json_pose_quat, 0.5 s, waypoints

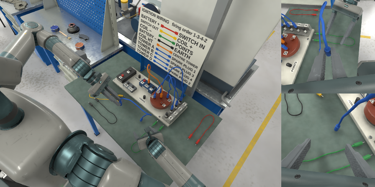R 417 -211 66, 46 55 -69, 76 -65 0, 89. L 432 -51 236, 8 -71 -70, -100 -9 -2, 14. Base. Camera 31 -410 1005, 53 30 -80, 49 -87 1
{"right": {"position": [0.417, -0.211, 0.066], "rotation": [0.166, -0.835, -0.386, -0.354], "gripper": 0.089}, "left": {"position": [0.432, -0.051, 0.236], "rotation": [0.253, 0.677, -0.627, 0.291], "gripper": 0.014}, "base": [0.000, 0.000, 0.000]}

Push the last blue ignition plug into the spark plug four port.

{"right": {"position": [0.473, -0.179, 0.031], "rotation": [0.218, -0.804, -0.359, -0.422], "gripper": 0.052}, "left": {"position": [0.433, -0.051, 0.236], "rotation": [0.253, 0.676, -0.628, 0.290], "gripper": 0.000}, "base": [0.000, -0.001, 0.000]}
